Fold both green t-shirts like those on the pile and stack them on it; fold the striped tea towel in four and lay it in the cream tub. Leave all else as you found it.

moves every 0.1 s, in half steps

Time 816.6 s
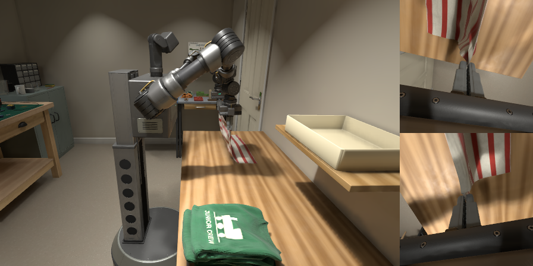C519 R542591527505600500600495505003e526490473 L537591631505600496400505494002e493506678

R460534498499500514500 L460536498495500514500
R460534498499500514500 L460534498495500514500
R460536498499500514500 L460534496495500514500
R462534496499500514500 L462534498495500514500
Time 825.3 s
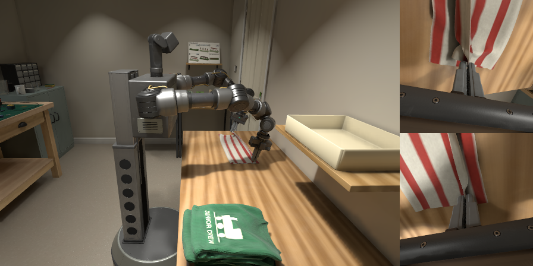C519 R578635525476597499597524505003e543543496 L561630628461591487409460495002e534536648

L498500500
hold
hold
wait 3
L510504501
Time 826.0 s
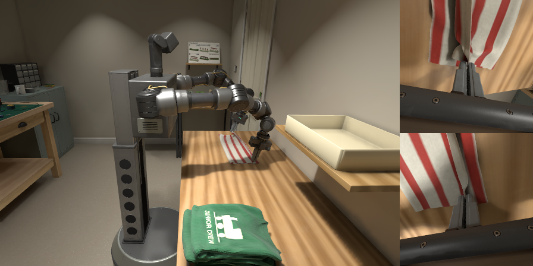C519 R578635525476597499597524505003e543543496 L561630628461591487409460495002e534536648

L520506501500500498500
R500500500500500498500 L526508501
R502502498498500498504 L524506501502500496510
R502500500498500496500 L522504501502500496504
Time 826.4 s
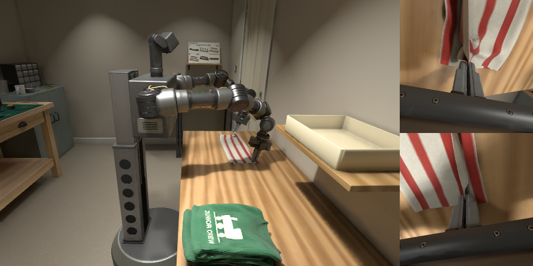C519 R578635525477597499597523505004e543543495 L566632629462592488408461495009e536538645

R502500500500500496512 L520502501502500494512
R506500500500500494500 L518502503500500492500
R510500501500500492510 L516502503503500490514
R516500501501500490500 L516500503503500490500
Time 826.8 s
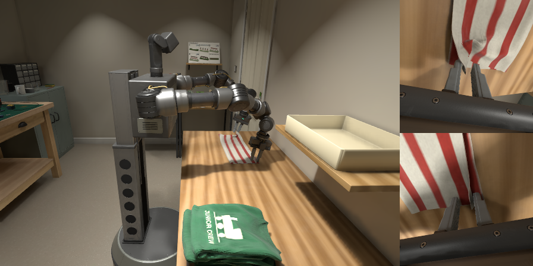C519 R580635525481598499598519505025e543542494 L569632629467594489406466495024e537538644

R516500501501500490506 L516500503503500490512
R516500499501500490500 L516500503503500490500
R516500501501500490500 L516500503502502492500
R518500501501500490500 L516500503502502492500
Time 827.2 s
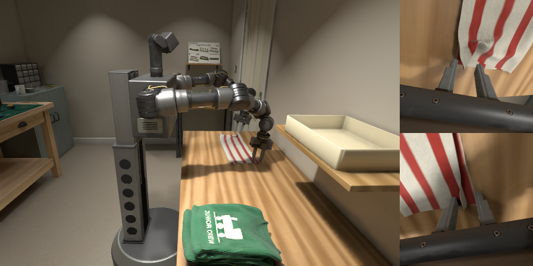C519 R583635525487599499599513505031e543541492 L572632630472595490404471495030e536537645

R518502501500500492500 L516500501501500490500
R518502499500500492500 L516502501501500490500
R518502501501500490503 L516504503503500490504
R520502501501500490500 L516504503503500490500
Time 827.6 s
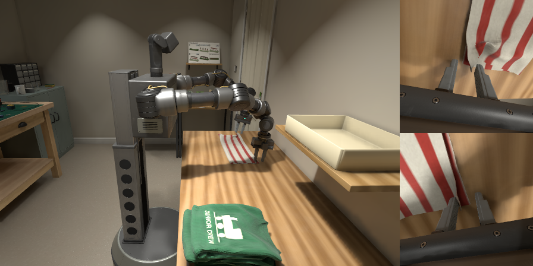C519 R586636525493600499600507505031e543541492 L575633630478597492403477495034e535537647

R520502501501500490500 L514504503502500492500
L508502500500500494500
R506500500
L500500500
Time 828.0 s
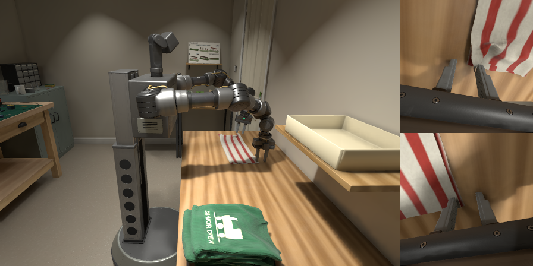C519 R589636525496600500600504505034e543541492 L576633630481598492402481495034e535537648

hold
hold
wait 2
R502498500 L508502500500500494500
R506498500 L516504501501500490500
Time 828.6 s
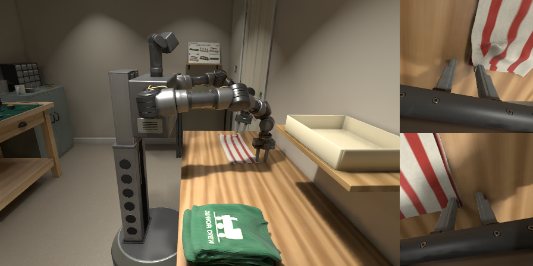C519 R589636525496600500600504505034e543542492 L577633630482598492402481495034e535537648

R508496498e502510504 L520504503501500486500
R508496498e502512504 L520504503501502486500
R508494496502500500500 L522506503501502486500
R508492498 L522506501503500486500
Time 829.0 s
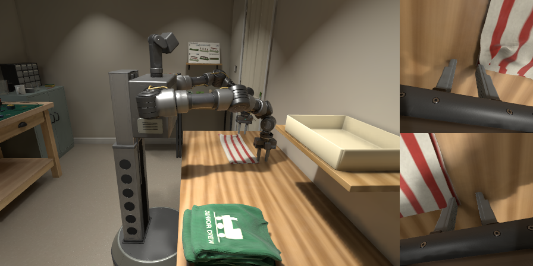C519 R590635525496600500600504505034e543543493 L581634631491599492401490495034e533538650

R508490496 L520508503503500488500
R508488496 L520508503501500488500
R504486496 L520506503501500490500
R504484496 L520504503501500490500
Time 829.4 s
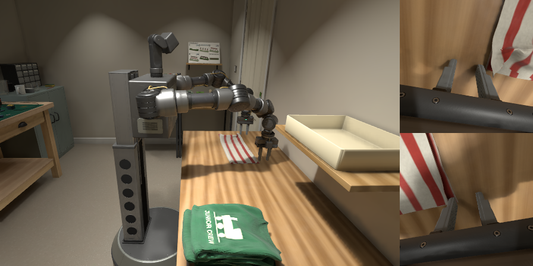C519 R592633524496600500600504505034e543542493 L585636632498600493400498495034e533538652

R502482496 L518502503500500492500
R500482494 L516500503
R498482496 L516500503500500496500
R498484496 L516500503500500496500
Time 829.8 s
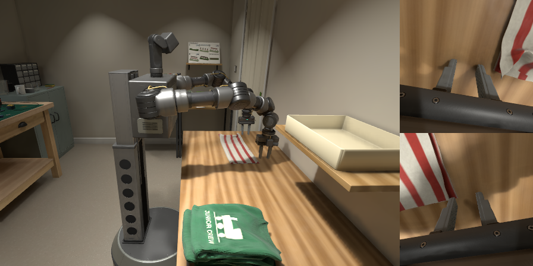C519 R592630524496600500600504506034e543540492 L588636632502600494400502495034e533539651

R500482496 L514500501500500496500
R498480494 L514498501500500496500
R498478494 L514498501500500496500
R496480496 L514498503500500496500
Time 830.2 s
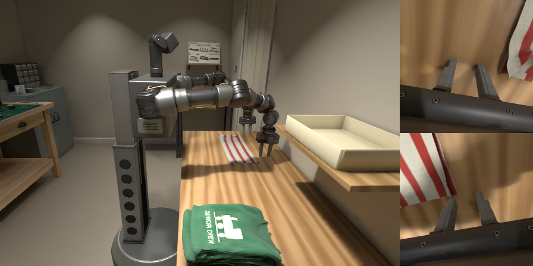C519 R592626523496600500600504505034e543537491 L591636633504600494400504495034e533539651

R498486498 L510500501
hold
hold
hold
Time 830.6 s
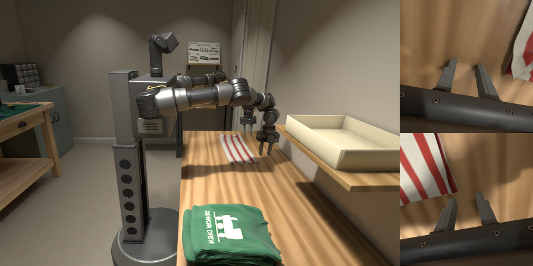C519 R592625523496600500600504505034e543536490 L592636633505600494400505495034e534540650

R498496500498514500500 L492462496502490498500
R496492500498530500500 L487430489502480496500
R494490500498542498500 L477418477498470494500
R492492500500544498500 L470438468492466496500
